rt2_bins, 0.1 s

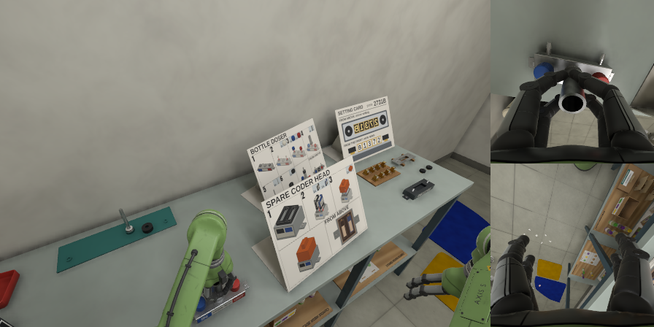R 402 -468 969, 0 0 -100, 57 82 0, 126, tips 18 -74 147, 18 74 147, -18 74 147, -18 -74 147. L 429 105 937, -1 0 -100, 68 -73 0, 0, tips 22 2 143, 18 -14 148, -18 0 143, -18 13 147. Base. Head 4 36. Camera 119 4 1598, 81 6 -59, 7 -100 0

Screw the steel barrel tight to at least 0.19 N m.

0 128 128 128 128 128 128 0 128 128 128 128 128 128 128 128 128 128 128 128 129 128 128 128 128 123 251 128 128 128 128 128 128 128 128 128 128 128 128 128 128 128 128 128
